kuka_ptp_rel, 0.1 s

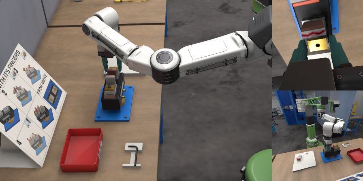R joints 1 82 76 68 -78 -100 -132, 796 -358 144, 0 0 -100, 90 -43 0, 46. Torso joints 406. Base. Camera 1137 988 1117, -24 -75 -62, -93 36 -8

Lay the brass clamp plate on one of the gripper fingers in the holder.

PTP_REL {A1 0.05, A2 0.03, A3 -0.03, A4 0.01, A5 -0.02, A6 -0.04, A7 -0.06}
GRIP(5.9)
